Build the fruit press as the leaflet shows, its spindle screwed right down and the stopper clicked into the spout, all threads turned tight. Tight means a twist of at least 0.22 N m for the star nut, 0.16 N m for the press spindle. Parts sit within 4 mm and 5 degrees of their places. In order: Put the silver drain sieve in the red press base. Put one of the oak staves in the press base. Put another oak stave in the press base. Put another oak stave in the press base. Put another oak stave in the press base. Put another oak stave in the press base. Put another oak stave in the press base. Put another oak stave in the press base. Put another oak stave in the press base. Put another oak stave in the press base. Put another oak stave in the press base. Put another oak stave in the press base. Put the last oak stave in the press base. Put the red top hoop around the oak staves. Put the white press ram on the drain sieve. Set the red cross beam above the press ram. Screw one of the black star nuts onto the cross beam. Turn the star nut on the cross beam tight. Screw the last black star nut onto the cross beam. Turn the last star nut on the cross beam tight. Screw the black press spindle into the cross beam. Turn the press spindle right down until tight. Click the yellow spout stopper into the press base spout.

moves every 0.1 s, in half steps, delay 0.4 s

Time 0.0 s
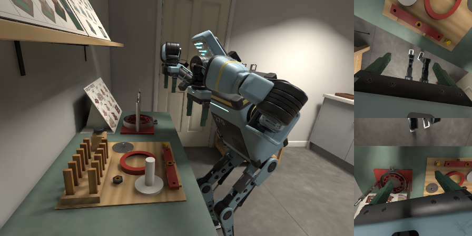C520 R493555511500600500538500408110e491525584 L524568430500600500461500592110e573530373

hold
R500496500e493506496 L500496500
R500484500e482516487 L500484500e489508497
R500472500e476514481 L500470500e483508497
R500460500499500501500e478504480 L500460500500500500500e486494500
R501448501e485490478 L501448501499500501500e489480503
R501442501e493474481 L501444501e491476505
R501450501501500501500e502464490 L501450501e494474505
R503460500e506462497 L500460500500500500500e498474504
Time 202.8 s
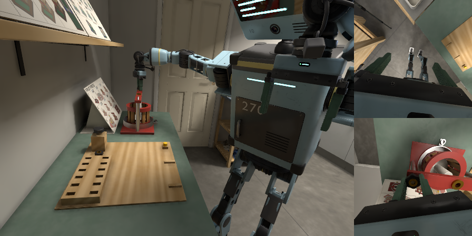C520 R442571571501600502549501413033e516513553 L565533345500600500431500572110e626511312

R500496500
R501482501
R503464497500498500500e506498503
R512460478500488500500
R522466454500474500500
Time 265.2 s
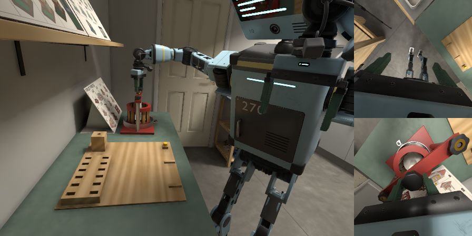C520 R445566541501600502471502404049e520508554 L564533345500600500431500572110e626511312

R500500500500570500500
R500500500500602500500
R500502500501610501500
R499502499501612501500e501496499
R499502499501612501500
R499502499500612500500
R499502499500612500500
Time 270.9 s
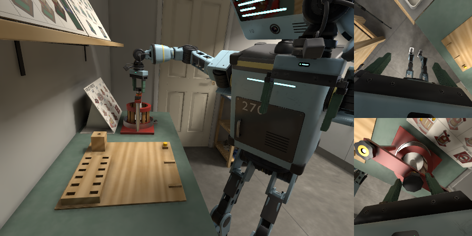C520 R445567541501600502418500557062e520506554 L564533345500600500431500572110e626511312

R500500500499388499500
R501500501499388499500
R500500500499396499500
R500500500500436500500
R500500500500478500500
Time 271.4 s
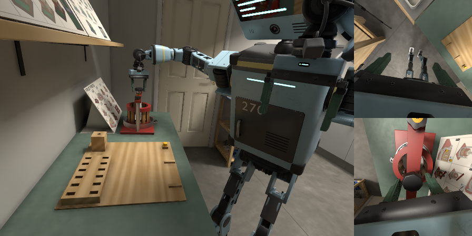C520 R445567541501600502410502457062e521508554 L564533345500600500431500572110e626511312

hold
hold
R500500500500500500460
R500500500500500500460e500508503
R500500500500500500460
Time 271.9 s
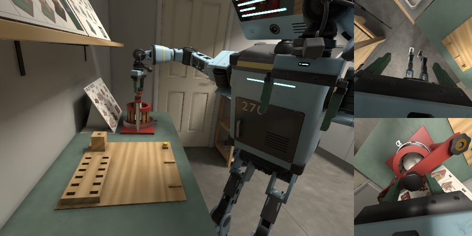C520 R445567541501600502470502405062e520508554 L564533345500600500431500572110e626511312

R500500500500500500460
R500500500500508500490
R500500500500548500490
R500500500501590501490
R500500500501608501500
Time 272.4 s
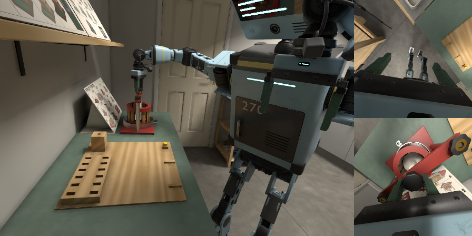C520 R445567541501600502470502405049e520509555 L564533345500600500431500572110e626510312

R499500499501610501500e499496499
R499500499503612500500
R499500499503612500500
R499500499500612500500
R499500499500612500500e499498499
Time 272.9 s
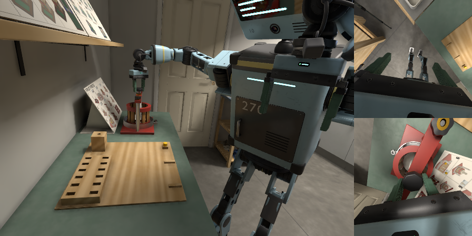C520 R445567541501600502424502435048e521508554 L564533345500600500431500572110e626510312

R497502500501612501500
R497502500501612501500
R497502500503612500500
R496502498503612500500e497494497
R496502498503610500500
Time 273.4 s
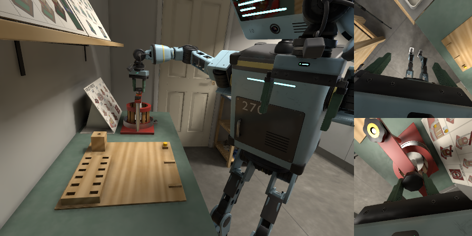C520 R446567541501600502406501534048e521506554 L564533345500600500431500572110e626511312

R496502498503610503500
R497502500504612502500
R497502500506612500500e499492496
R497502500506612500500
R497502500504612499500
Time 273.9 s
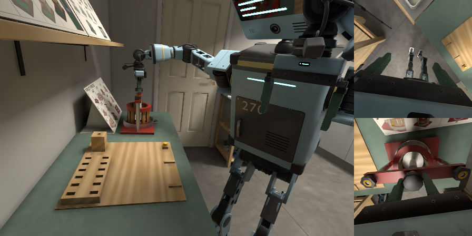C520 R446567541502600501483500599048e520504553 L565533345500600500431500572110e626510312

R497502500504612499500
R497502500503612497500e493490493
R497502500503612497500
R497502500503612497500
R497502500503612497500e492488488
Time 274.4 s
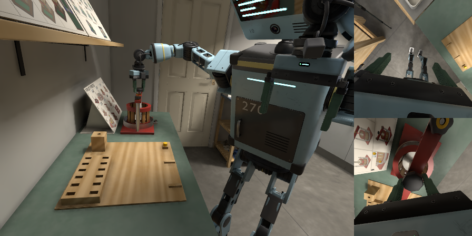C520 R446568541500600500577499563048e520500552 L565533345500600500431500572110e626511312

R497502500500612497500
R497502500499612499500
R497502500500604500500
R497502500500564500500e496494496
R497502500500524500500
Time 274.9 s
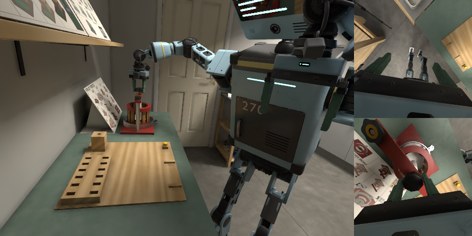C520 R445568541500600502593501463048e520496550 L565533345500600500431500572110e626511312

hold
hold
R497502500500498500514
hold
hold
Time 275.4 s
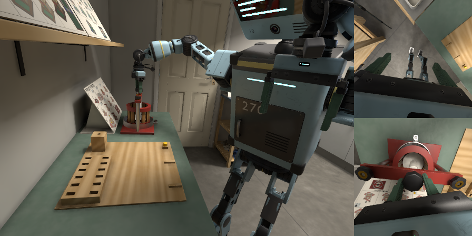C520 R445568541501600502546501411048e519493548 L565533345500600500431500572110e626510312

hold
R501500499500492500500
R501500499499452499500
R500500500499410499500
R499500501499392501500
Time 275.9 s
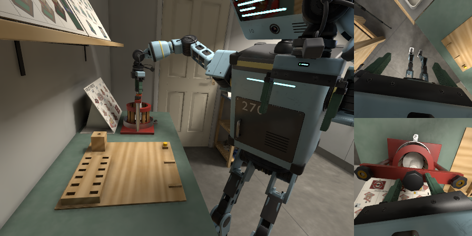C520 R445568541501600502546501411062e518493548 L564533345500600500431500572110e626511312

R500500500499390501500e507520513
R501500501499388499500
R500500500499388499500
R500500500500388500500
R500500500499388501500
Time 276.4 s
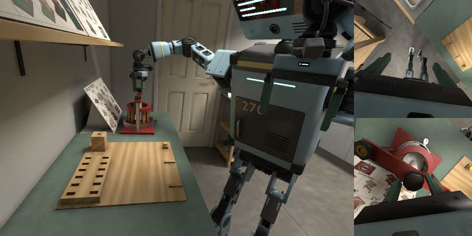C520 R445568541501600502581500441062e519495549 L564533345500600500431500572110e626511312

R500500500497388500500e503518509
R500500500499390499500
R500500500500390500500
R500500500500388500500
R500500500499388499500e503516506
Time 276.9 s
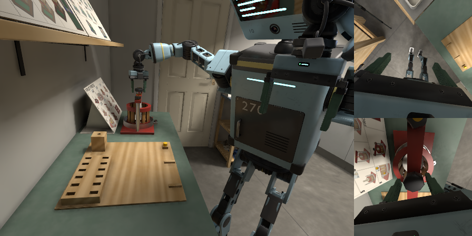C520 R445568541501600502586498551062e520499551 L564533345500600500431500572110e626511312

R500500500499388499500
R500500500497388500500
R501500501497388500500
R501500501500388500500e501512504
R500500500500388500500
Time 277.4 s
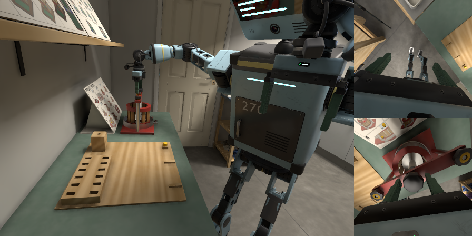C520 R445568541501600502499498600062e520503553 L564533345500600500431500572110e626510312

R499500499497388500500
R500500500499390499500
R500500500499390499500
R500500500499388499500e500512503
R500500500497388500500
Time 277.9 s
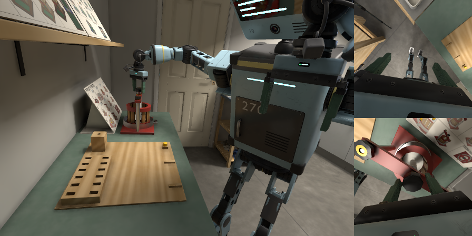C520 R445568541501600502412500548062e520506554 L564533345500600500431500572110e626511312

R500500500499388501500
R501500501500388500500
R501500501499396499500e499510501
R500500500499436499500
R500500500500478500500
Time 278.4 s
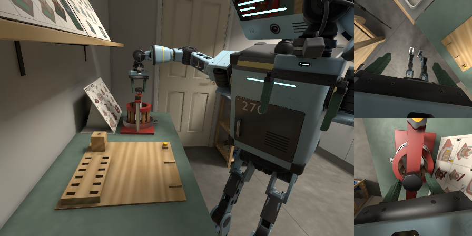C520 R445568541501600501415502447062e520508554 L564533345500600500431500572110e626510312

hold
R500500500
R500500500500500500460
R500500500500500500460
R500500500500500500460
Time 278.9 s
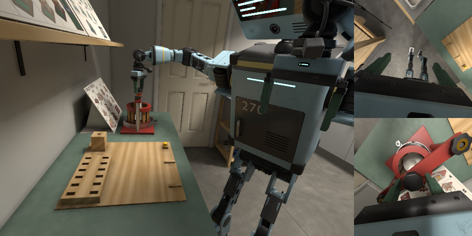C520 R445568541501600502470502405062e520509555 L564533345500600500431500572110e626511312

R500500500500500500460
R500500500500508500490
R500500500500546500490
R500500500501584501490
R500500500501602501500e500498500
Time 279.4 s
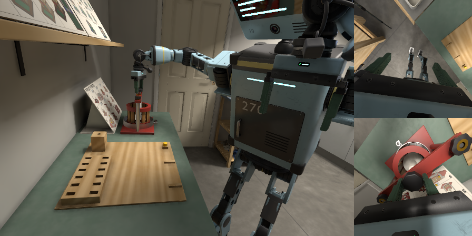C520 R445568541501600502471502404049e520509555 L564533345500600500431500572110e626511312

R500500500503606500500
R499500499501606499500
R499500499501606499500
R499502499503606500500e497496497
R499502499501606499500
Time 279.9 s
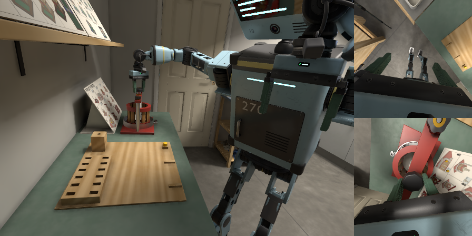C520 R445568541501600501420502440049e521508555 L564533345500600500431500572110e626511312

R499502499501606499500
R497502500501608499500
R497502500500608500500e499496499
R497502500501606501500
R497502500501606501500
